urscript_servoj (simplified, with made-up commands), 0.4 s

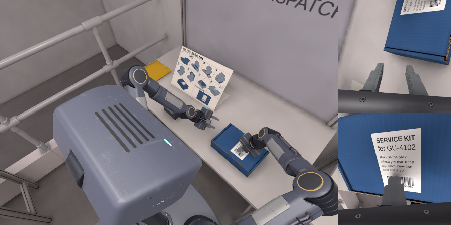R joints 1 62 25 81 -27 51 33, 507 9 894, -14 34 -93, -2 -94 -34, 0. L joints 40 37 31 122 -1 -10 -113, 509 197 944, 63 -36 -69, -77 -18 -61, 40. Torso joints 572. Base. Camera 12 -128 1831, 32 51 -80, 77 -63 -9
right: servoj([0.0234, 1.0826, 0.4379, 1.4144, -0.4680, 0.8881, 0.5774])
right: rq_move(255)
left: servoj([0.6939, 0.6399, 0.5387, 2.1279, -0.0184, -0.1794, -1.9731])
left: rq_move(162)
set_torso([0.572])
set_base([0.000, 0.000, 0.0000])

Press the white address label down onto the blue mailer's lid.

right: servoj([0.0287, 1.0808, 0.4223, 1.4756, -0.4762, 0.8303, 0.5899])
right: rq_move(254)
left: servoj([0.6890, 0.6440, 0.5354, 2.1254, -0.0182, -0.1834, -1.9745])
set_base([0.000, 0.000, 0.0004])
